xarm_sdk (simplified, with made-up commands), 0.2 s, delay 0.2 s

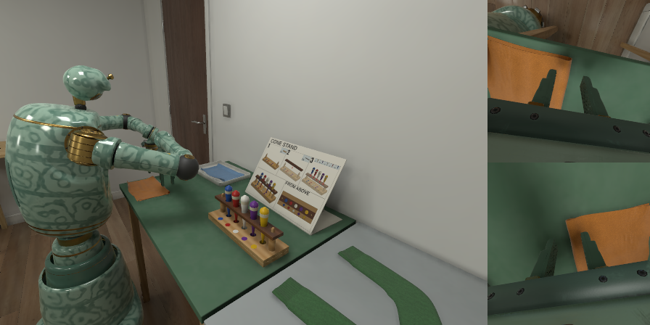R 398 -64 53, -2 1 -100, -100 1 2, 38. L 398 148 52, -3 0 -100, 100 -2 -3, 38. Base. Camera 49 -1123 520, 58 75 -32, 80 -61 2
right.set_servo_cartesian([398.0, -63.6, 53.2, 178.6, 0.3, -90.4])
right.set_gripper_position(291)
left.set_servo_cartesian([398.4, 147.5, 52.5, -178.5, 0.0, 88.8])
left.set_gripper_position(297)
base.move(0.0, 0.0, 0.0)

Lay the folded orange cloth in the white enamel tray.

right.set_servo_cartesian([395.5, -64.8, 15.4, 178.7, 0.4, -90.8])
left.set_servo_cartesian([396.2, 145.8, 15.8, -178.6, 0.0, 88.4])
